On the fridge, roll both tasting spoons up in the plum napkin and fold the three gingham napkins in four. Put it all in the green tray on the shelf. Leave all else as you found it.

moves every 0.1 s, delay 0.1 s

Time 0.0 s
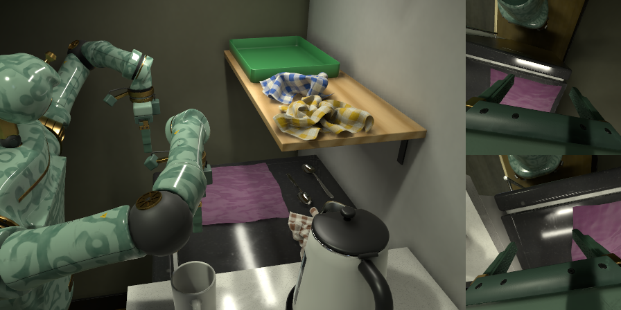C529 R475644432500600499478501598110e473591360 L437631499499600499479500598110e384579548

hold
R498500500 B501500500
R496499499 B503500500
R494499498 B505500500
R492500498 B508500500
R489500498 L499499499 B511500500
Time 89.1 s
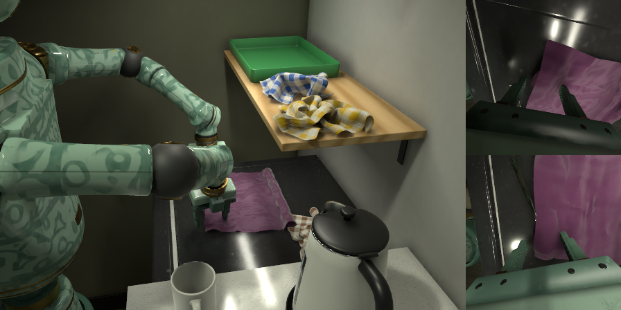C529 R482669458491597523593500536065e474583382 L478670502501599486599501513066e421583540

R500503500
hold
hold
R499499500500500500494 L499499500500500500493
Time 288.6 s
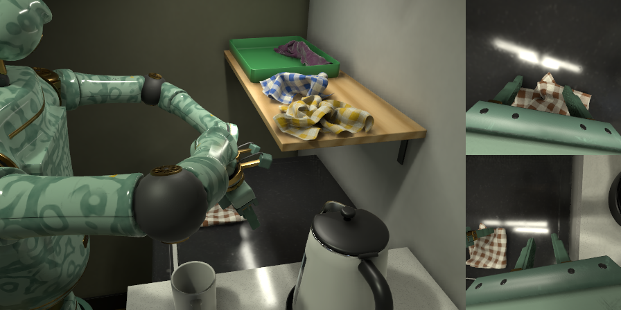C529 R508643425534593515542500409032e480574347 L500672485516599505525501403080e439599527

L497479501
L495473498501500499495
L492472497501501497500
L489474495501502494495
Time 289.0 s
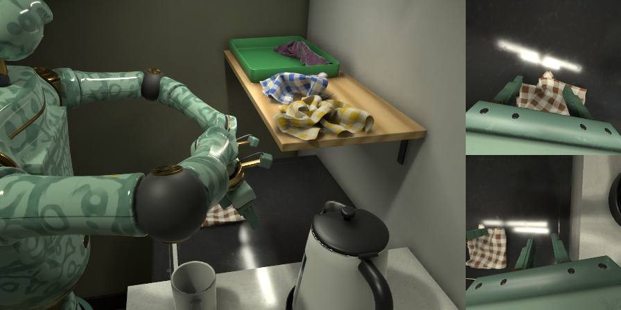C529 R508643425534593515542500409032e480573347 L499663485517598507525502403075e438594530

L487477494501502491500
L486481494501502490500
L488486494501502491500
L491491495501501493500
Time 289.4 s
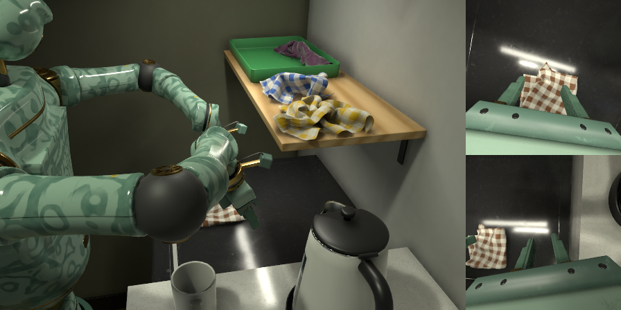C529 R508643425534593515542500409032e480574347 L494654482529595507523500403072e434590535

hold
L498498499
L499499500500501500500
hold
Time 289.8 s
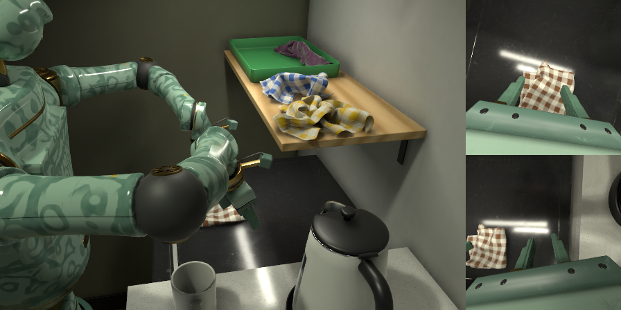C529 R508643425534593515542500409032e480574347 L492652481534594508522500402072e433590536

L500500500500500500500
L501501500500500500492
L507503501500500499500
L513505503501500498479
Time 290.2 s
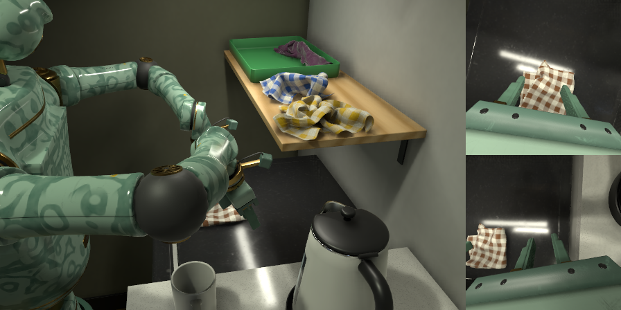C529 R508643425534593515542500409032e480573347 L492653482534594507521500402063e433591536

L519509504501500497500
L522513504501500496487
L520516504501500496500
L515518504501500497495
